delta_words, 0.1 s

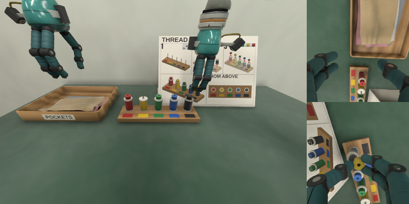R 138 129 309, -1 100 1, -18 0 -98, 11, tips 0 -15 145, 12 13 147, -12 13 147. L -240 72 303, 1 100 0, 1 0 100, 70, tips 0 44 146, 12 -43 147, -12 -43 146. Base. Head 3 32. Camera 258, 0 53 85, 100 0 0

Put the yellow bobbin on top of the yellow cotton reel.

R left 49 up 1 away 5 ccw 4 close 11t500507497i500494498m500494498 L left 16 up 8 near 4 tipaway 0 open 7t500503500i500497500m500497500 B500500500
